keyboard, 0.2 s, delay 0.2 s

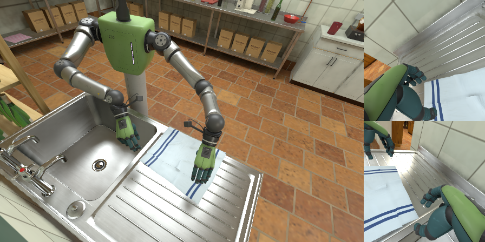R -141 659 459, 36 93 -3, 16 -9 -98, 45, tips 15 17 124, 23 77 125, 6 77 125, -10 40 66, -21 39 60. L 127 658 333, -2 100 -4, 27 4 96, 67, tips 15 -6 124, 21 -88 126, 4 -88 125, -12 -88 122, -27 -91 109. Camera 1041, 7 73 68, 100 -10 0

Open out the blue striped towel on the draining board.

R> d1 f1 z3 L> s1
